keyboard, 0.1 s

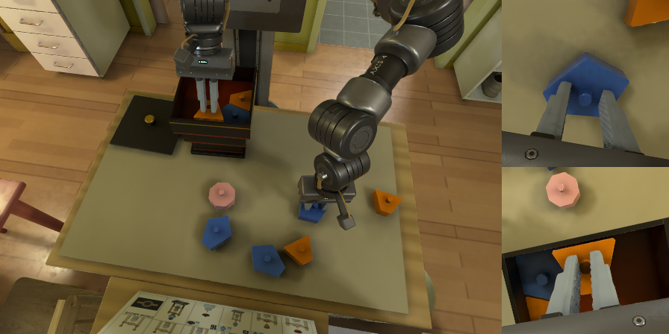R -89 483 405, -3 93 -36, -100 0 9, 12. L 165 643 231, 0 100 0, -100 0 -1, 30. Base. Camera 696, 1 89 46, 100 -1 0

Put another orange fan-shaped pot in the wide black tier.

R> d1 f5 s1 x3
